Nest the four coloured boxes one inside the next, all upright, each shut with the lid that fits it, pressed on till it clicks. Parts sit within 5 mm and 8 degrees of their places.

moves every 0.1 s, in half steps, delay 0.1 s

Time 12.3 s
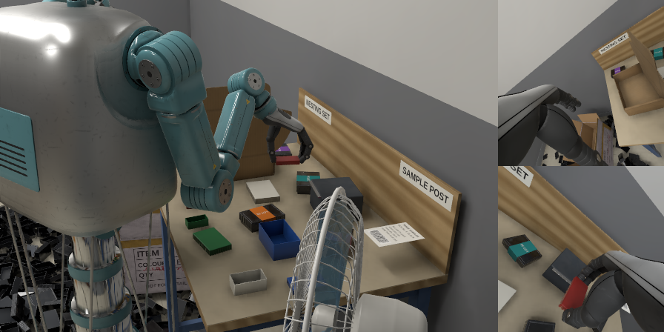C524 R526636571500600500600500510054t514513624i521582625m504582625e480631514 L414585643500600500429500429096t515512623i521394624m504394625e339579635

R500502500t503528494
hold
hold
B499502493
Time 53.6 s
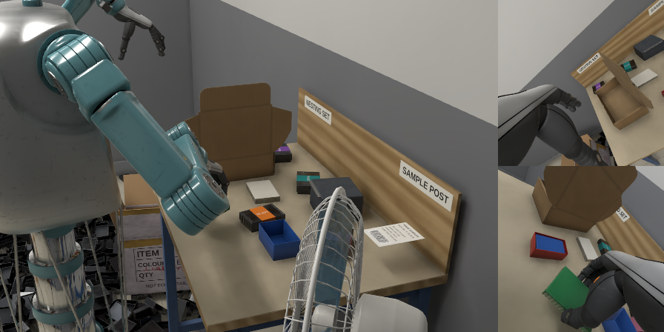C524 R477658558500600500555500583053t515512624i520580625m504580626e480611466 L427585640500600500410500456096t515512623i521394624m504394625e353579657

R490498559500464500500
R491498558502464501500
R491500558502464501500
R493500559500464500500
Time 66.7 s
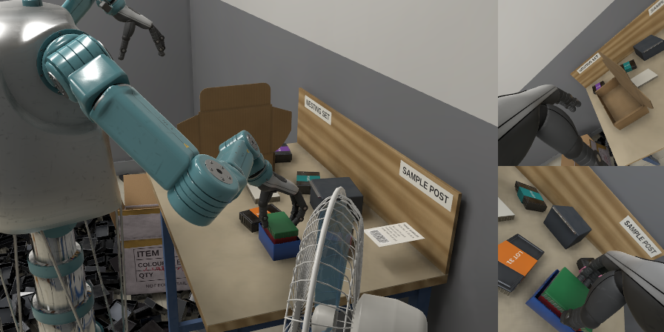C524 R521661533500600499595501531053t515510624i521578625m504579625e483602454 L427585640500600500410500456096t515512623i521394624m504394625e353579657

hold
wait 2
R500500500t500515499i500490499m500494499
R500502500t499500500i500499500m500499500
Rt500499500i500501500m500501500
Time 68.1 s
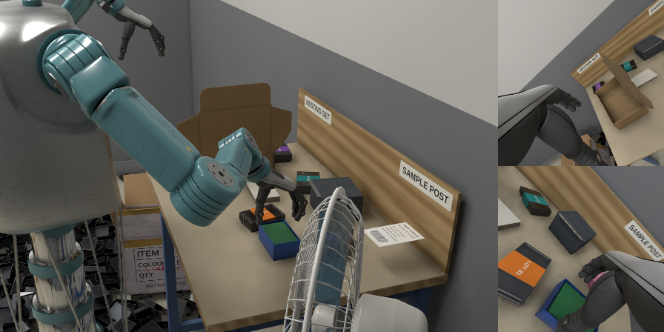C524 R519660544500600499595501530087t515495625i521597626m504597626e484607467 L427585640500600500410500456096t515512623i521394624m504394625e353579657

R489498601500504500500i500503500e506520599
R489500601e500516600
R487502599500504500500e493512601
R490498599501504498500e489504601
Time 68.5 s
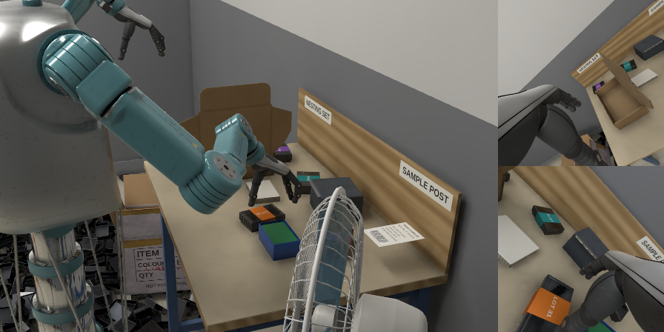C524 R517660565499600499596501528095t515491624i521600626m504602626e484611488 L427585640500600500410500456096t515512623i521394624m504394625e353579657

R489500601e487498599
R489500601501502498500e483492602
R488504598501504498500e476484602
R489514596e470480601
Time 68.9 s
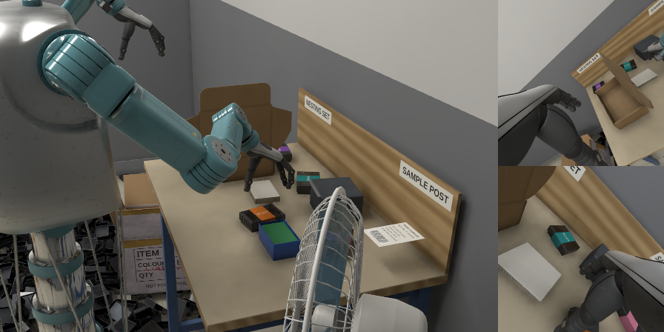C524 R515660584500600499597500526095t515491624i521600626m504602626e481610504 L427585640500600500410500456096t515512623i521394624m504394625e353579657

R489528589502502501500
R493538563502502501500
R497538536
R499526513e490490520
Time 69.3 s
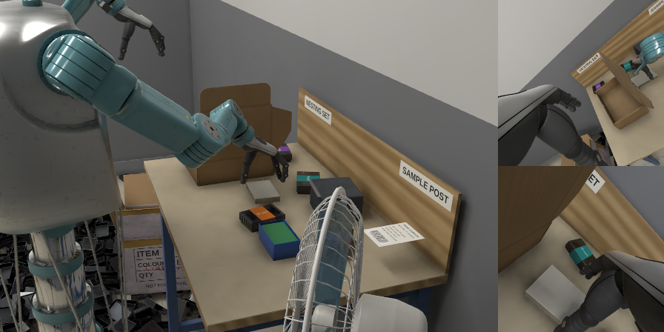C524 R512666602500600499597501524095t515491624i521600626m504602626e472605526 L427585640500600500410500456096t515512623i521394624m504394625e353579657

hold
hold
hold
R501514498500502500500t500505501m500498500
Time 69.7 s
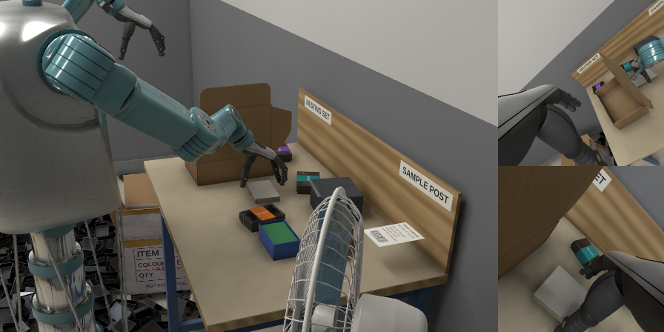C524 R512668603500600500597500524095t515491624i521600626m504602626e473604527 L427585640500600500410500456096t515512623i521394624m504394625e353579657

R504528498t500510500i500496499m500493499e499494506
R502526497t500513500i500492499m500489499e503492507
R503514499t500511500i500491499m500488500e502492501
R500506500503500499500t500512500i500490499m500488500e503494502
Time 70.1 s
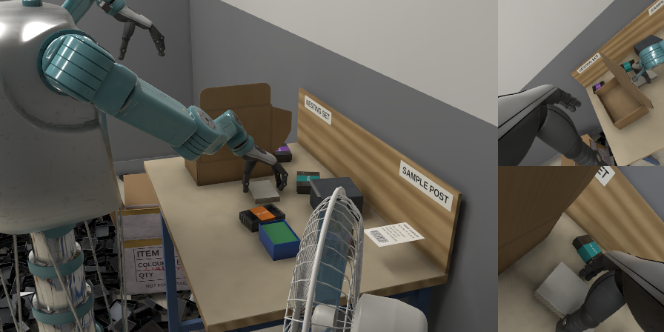C524 R513672603500600500597500523080t515501624i521595626m504596625e472603528 L427585640500600500410500456096t515512623i521394624m504394625e353579657

Rt500513500i500488500m500488500e505496499
Rt500502500i500499500m500499500
Rt500512500i500495501m500498500
Rt501524498i500488500m500495499e506494501
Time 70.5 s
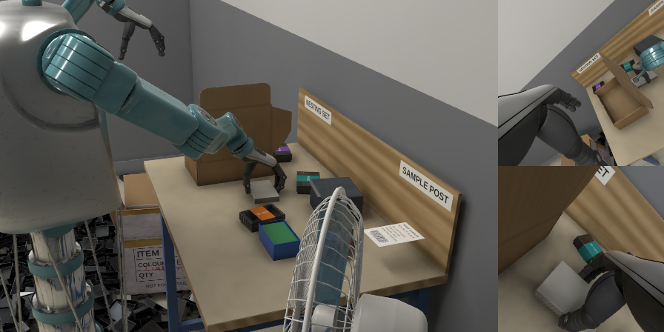C524 R513673603500600501597500523069t515505624i521589625m504589625e473603528 L427585640500600500410500456096t515512623i521394624m504394625e352579657

Rt502531496i500482499m500490499
R502498501i500481499
R500490500t501530496i499480499m500489499
R501468494
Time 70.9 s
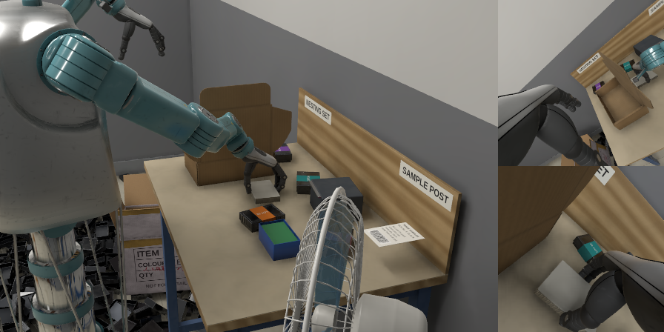C524 R513672603500600501597500523066t515508624i521589625m504589625e474602528 L427585640500600500410500456096t515512623i521394624m504394625e353579657

R503448483
R505438456
R507438430499498502500
R510458408
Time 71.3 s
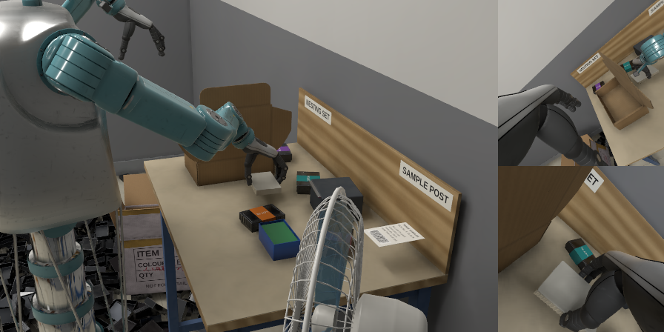C524 R513662597501600501597499523066t515507624i521588625m504589625e483602515 L427585640500600500410500456096t515512623i521394624m504394625e352579657

R511478399500496500500
R511492395
R513496393497496501500e525494392
R514498392e520486393
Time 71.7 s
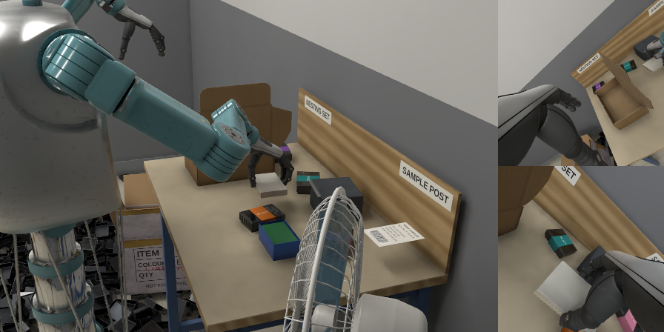C524 R516657576501600501597499525066t515507624i521588625m504589625e490603492 L427585640500600500410500456096t515512623i521394624m504394625e352579657

R513498393499498502500e513482393
R511498395500496500500
R513496393
R513496393499498502500
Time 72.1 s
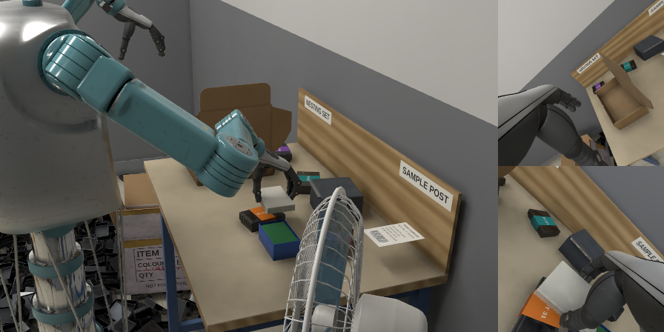C524 R519656556501600501596499528066t515507624i521588625m504589625e492600475 L427585640500600500410500456096t515512623i521394624m504394625e353579657

R512498398499498502500
R510498417
R508498440500498500500
R503498467
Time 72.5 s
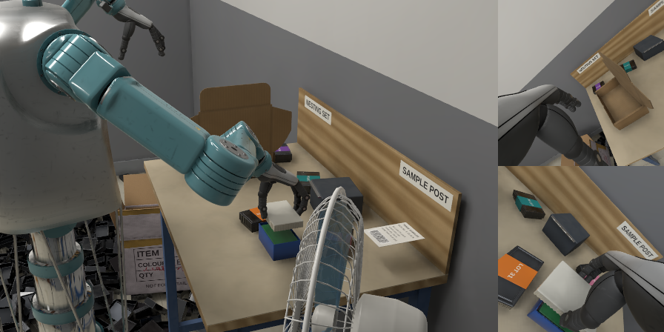C524 R521656534500600500596500529066t515507624i521588625m504589625e489592453 L427585640500600500410500456096t515512623i521394624m504394625e353579657

hold
hold
hold
R502510501504498509500
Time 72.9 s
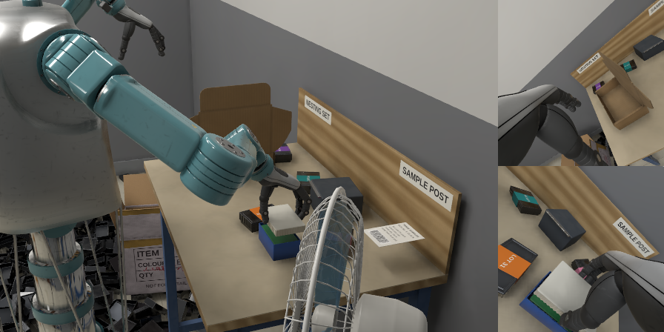C524 R522655531500600501595500530066t515507624i521588625m504589625e489591452 L427585640500600500410500456096t515512623i521394624m504394625e353579657

R503518502507496516500
R504520500508496519500
R503518499505500515500e504492500
R501516498504500509500
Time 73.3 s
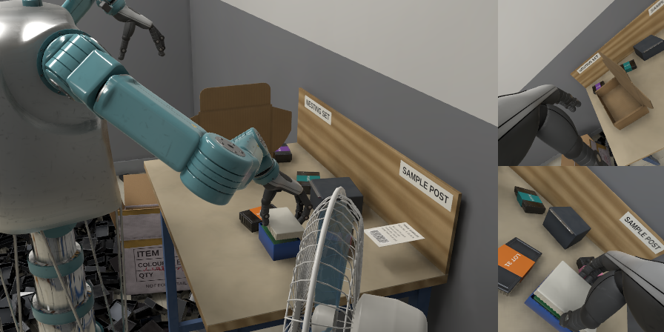C524 R522659531490599504594509532066t515507624i521588625m504589625e489590451 L427585640500600500410500456096t515512623i521394624m504394625e353579657

R500514500
R497508501
R493502503
R492500505
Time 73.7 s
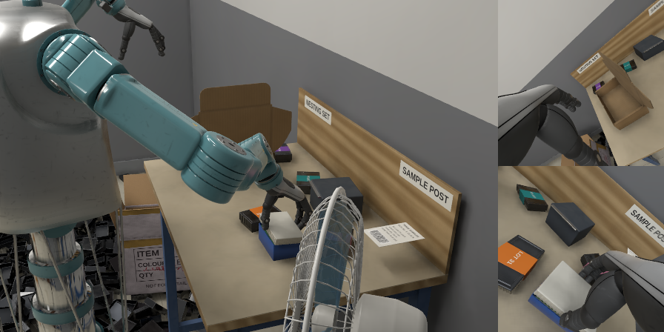C524 R521661531487599505594511532066t515507624i521588625m504589625e489590452 L427585640500600500410500456096t515512623i521394624m504394625e353579657

R492500505
R492504505497500493500
R491508504496500488500
R491510504496500484500
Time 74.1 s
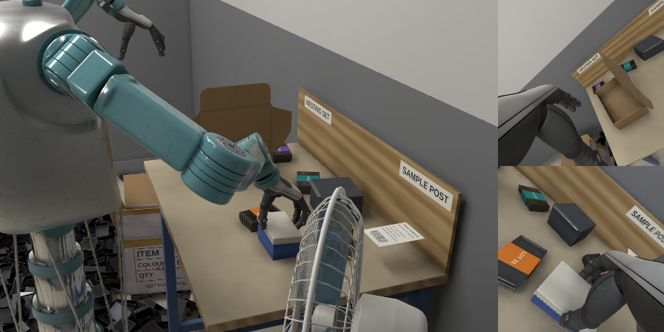C524 R520662532490599504594508532066t515507624i521588625m504589625e489592453 L427585640500600500410500456096t515512623i521394624m504394625e353579657

R493508500496500484500
R497506501
R500504500499500497500
R500508500
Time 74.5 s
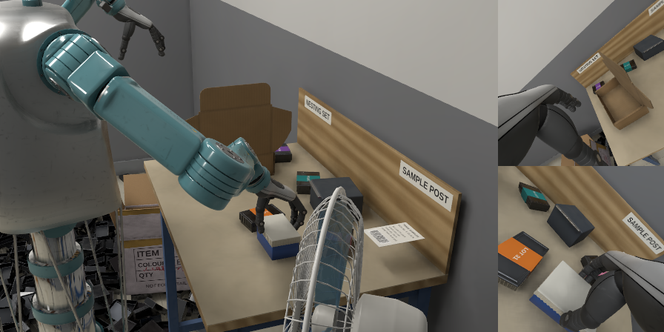C524 R519663532499600502595501532066t515507624i521588625m504589625e488594453 L427585640500600500410500456096t515512623i521394624m504394625e353579657

R500512500t503530496i500481499
R500510500
hold
hold
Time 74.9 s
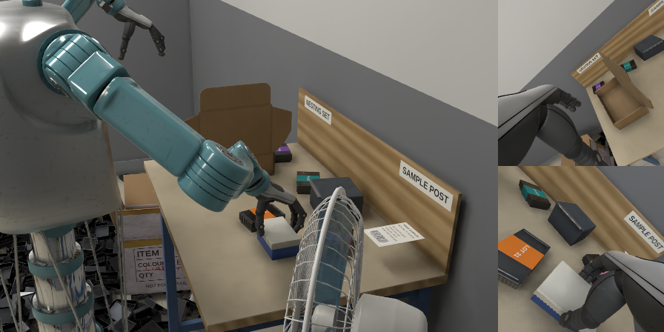C524 R519665532499600502595500532066t515507625i521588625m504589625e488595453 L427585640500600500410500456096t515512623i521394624m504394625e353579657

Rt502523498i499486500m500492499
Rt500508500i500495500m500497500
Rt500499500i500501500m500501500
Rt500499500i500501500m500501500
Rt500499500i500502500m500502500
Rt500498500i500502500m500502500
Rt500497500i500503500m500503500
Rt500498500i500502500m500502500
Rt500498500i500499500m500499500
Ri500499500m500499500
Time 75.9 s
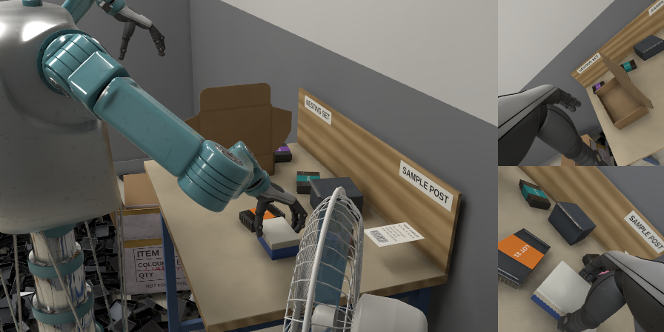C524 R519665532499600502595501532075t515502625i521592625m504592625e487595453 L427585640500600500410500456096t515512623i521394624m504394625e353579657

R500496500
R500484504497502498500
R499472506495504497500
R499478506
hold
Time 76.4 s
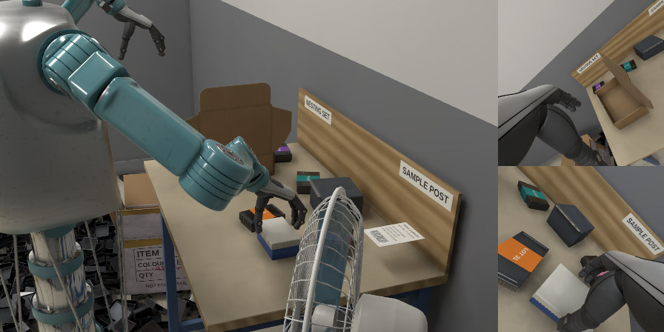C524 R519661533500600500595500530075t515502625i521592625m504592625e488594454 L427585640500600500410500456096t515512623i521394624m504394625e353579657

hold
hold
Rt500505500i500494500m500494500
Rt500511500i500489500m500489500
Rt500511500i500488500m500488500
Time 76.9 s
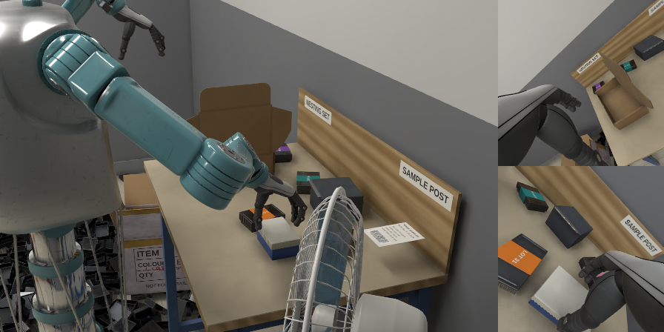C524 R519661533500600500595500530070t515504625i521589625m504589625e488594455 L427585640500600500410500456096t515512623i521394624m504394625e353579657

Rt500511500i500488500m500488500
Rt500509500i500495500m500495500
Rt500502500i500495500m500495500
Rt500503500i500498500
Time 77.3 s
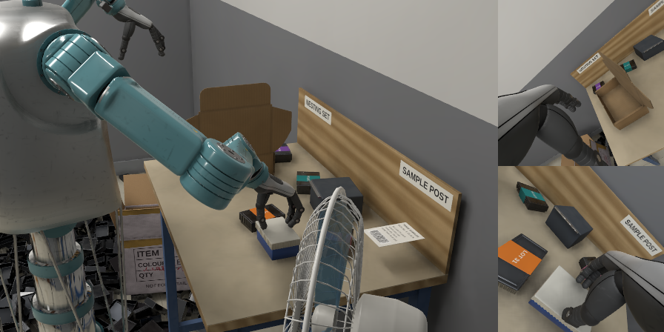C524 R519661533500600500595500530046t515516625i521576625m504577625e488594455 L427585640500600500410500456096t515512623i521394624m504394625e353579657

Ri500497500m500498500
R500506500t500510498i500493499m500496499
R500510500t500502500i500499500m500499500
R500514500t500499500i500502500m500501500
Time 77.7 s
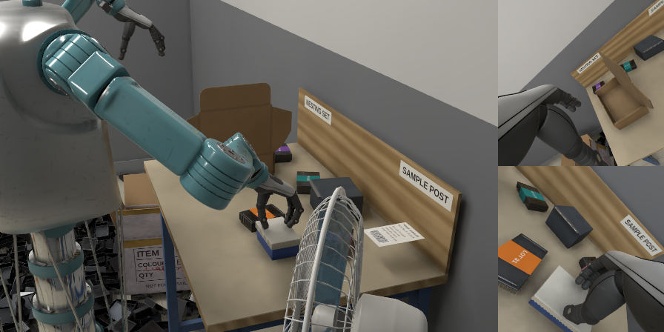C524 R519662533500600500595500530035t515522624i521571625m504573625e488595455 L427585640500600500410500456096t515512623i521394624m504394625e353579657

R500514500
R498518499
R498522499
R497526498i500503501
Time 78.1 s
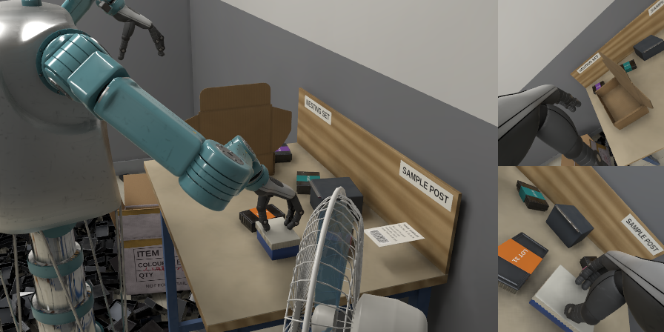C524 R519663534501600501595499530038t515521624i521573625m504574625e488595455 L427585640500600500410500456096t515512623i521394624m504394625e353579657

R497530498t501498501m501501501
R498532496t501498501i501503501
R496534495i501504501
Rt502498501
